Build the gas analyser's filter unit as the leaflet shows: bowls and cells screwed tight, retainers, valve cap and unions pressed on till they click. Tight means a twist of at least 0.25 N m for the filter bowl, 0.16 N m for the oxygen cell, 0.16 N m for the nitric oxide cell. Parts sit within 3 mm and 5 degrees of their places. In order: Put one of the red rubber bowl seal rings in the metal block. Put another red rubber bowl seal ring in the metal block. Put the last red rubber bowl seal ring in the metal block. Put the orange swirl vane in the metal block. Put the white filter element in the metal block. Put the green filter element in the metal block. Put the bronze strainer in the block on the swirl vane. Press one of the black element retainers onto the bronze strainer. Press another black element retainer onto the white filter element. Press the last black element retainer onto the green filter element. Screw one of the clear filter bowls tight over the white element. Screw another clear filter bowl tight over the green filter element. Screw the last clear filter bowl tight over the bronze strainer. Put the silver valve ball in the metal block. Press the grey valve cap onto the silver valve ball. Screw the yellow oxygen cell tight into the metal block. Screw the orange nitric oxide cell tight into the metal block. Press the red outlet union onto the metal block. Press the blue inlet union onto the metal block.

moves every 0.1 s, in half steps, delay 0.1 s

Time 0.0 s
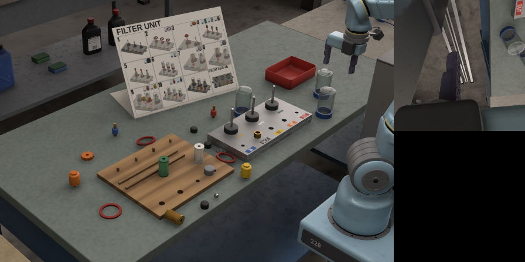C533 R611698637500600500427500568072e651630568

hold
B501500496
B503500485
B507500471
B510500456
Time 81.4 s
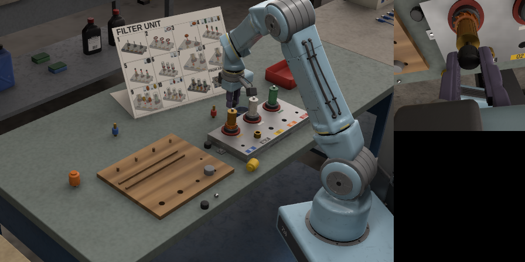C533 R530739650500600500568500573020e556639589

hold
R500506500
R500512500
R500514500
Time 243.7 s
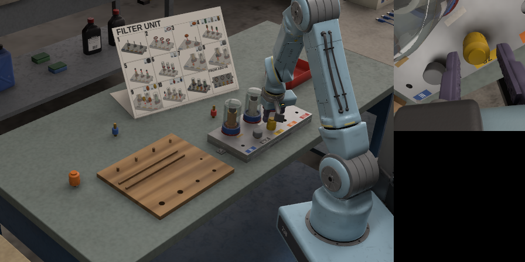C533 R560754656492598517589499545039e575637600

R512500491500400500500
R512500493500398500500
R515500494499396498500
R516500496499400498500
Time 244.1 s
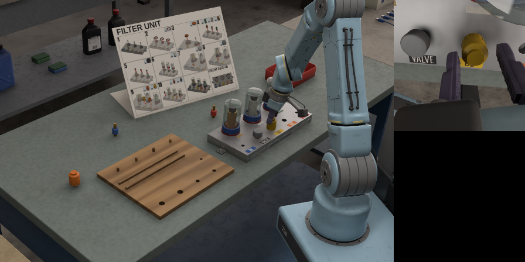C533 R562754654482598507535500594039e590637606

R513500499500414500500
R509502501500440500496
R503500503500472500500
R500500504500492500481
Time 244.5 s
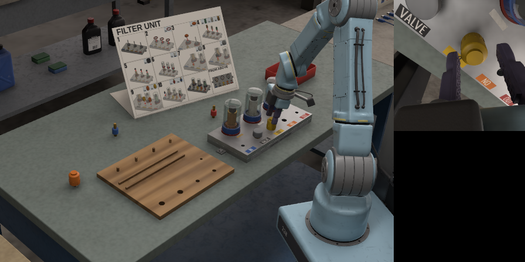C533 R565754654482598495473500596039e598639611

hold
R497500503500516500500
R495502498498544501500
R492504497498572501500
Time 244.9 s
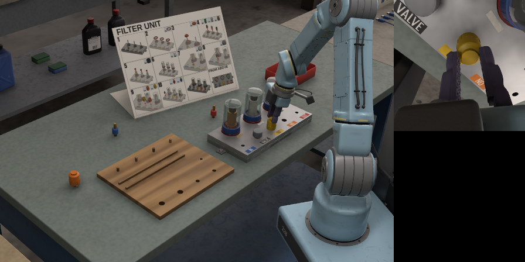C533 R564754655482598496473499596021e598639611

R488504498498596501500
R487504501499606503500
R488504503499606503500
R488504503498604501500
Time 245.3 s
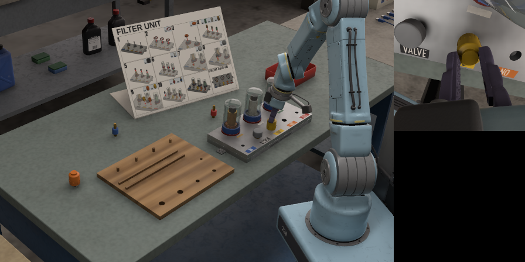C533 R562754655482598508537499593021e590637606

R489504504498602501500
R491504506498600501500
R494504507499598503500
R495506509499600503500
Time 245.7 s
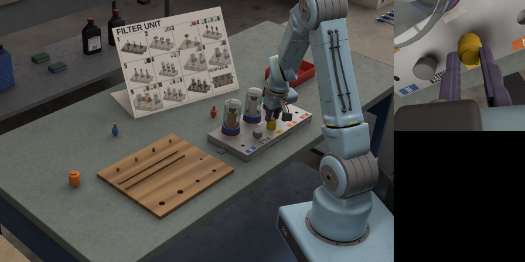C533 R561754657492598518590499543021e576637601

R495506509499594503500
R497506508498586501500
R498506505498566501500
R494506502501534502500
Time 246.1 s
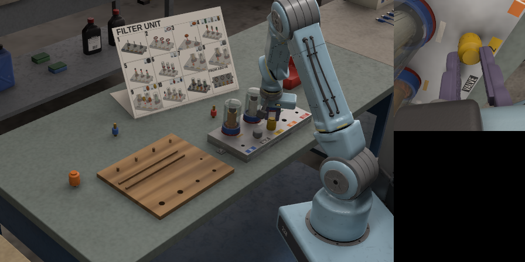C533 R561753659505598519597499476021e559641596

hold
R496506500
hold
R496504500499500503517
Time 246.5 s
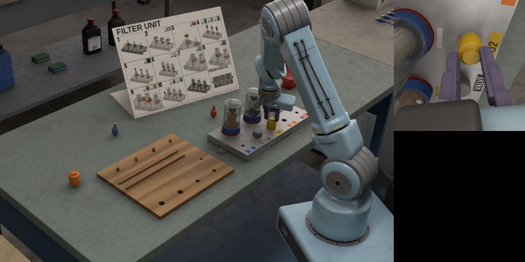C533 R561753659508598518593499462021e555642595

R494500500
hold
R498498501501500502500
R497498499501486502500
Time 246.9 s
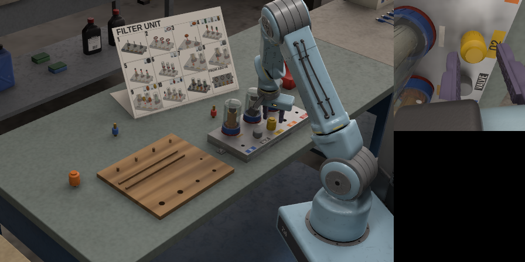C533 R560753659507598518593500463038e555642595

R496498495500460500500
R495498493500440500500
R496500491502434499500
R497500493502444499496
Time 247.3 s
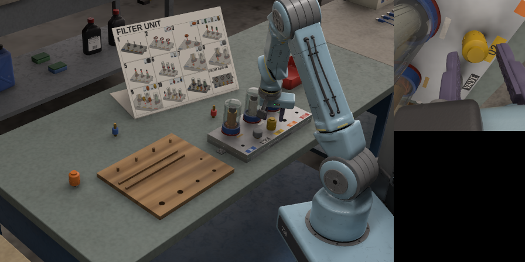C533 R560753658501598519600500494038e562640597

R500500496500472500500
R504498500500494500482
hold
R503500501500510500500
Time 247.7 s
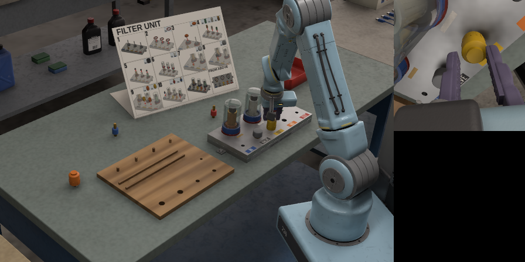C533 R560753658498598519599500513024e568638598

R499502503498530501500
R497502503499546503500
R500502504501550502500
R499500503500542500500
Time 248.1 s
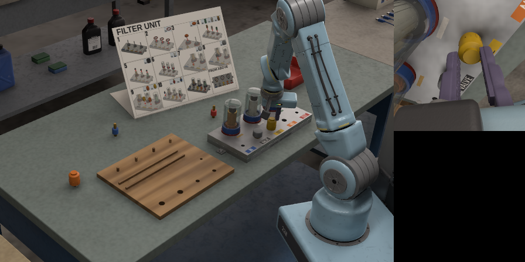C533 R561753659502598519599500490022e564639597

R498500501500524500500
hold
hold
hold
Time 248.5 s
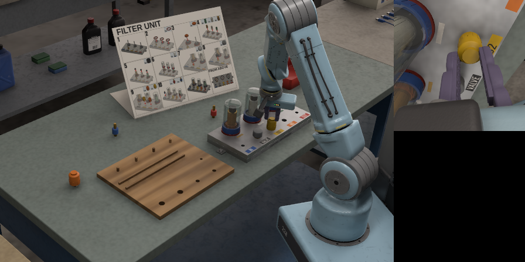C533 R561753659505598519597500475021e559641596

R499502503498524501500
R500502504498548501500
R500502506500558500500
R501500504500556500500
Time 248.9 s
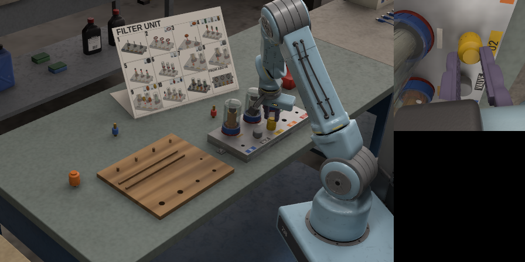C533 R561753660509598517589500454021e555642595

R499500503500536500500
hold
hold
R496500501501500502517
